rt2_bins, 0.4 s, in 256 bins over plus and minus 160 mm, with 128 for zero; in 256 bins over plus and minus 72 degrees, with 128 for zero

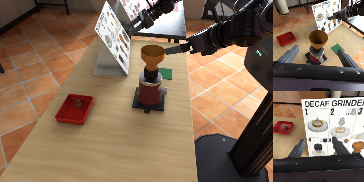R 584 -396 232, 82 -2 -57, -2 -100 0, 76. L 460 -29 338, 45 -70 -55, -84 -55 2, 110. Base. Camera 693 513 641, -12 -74 -67, -99 15 2

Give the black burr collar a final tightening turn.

0 128 128 128 128 128 128 79 128 129 129 128 128 128 0 128 128 128
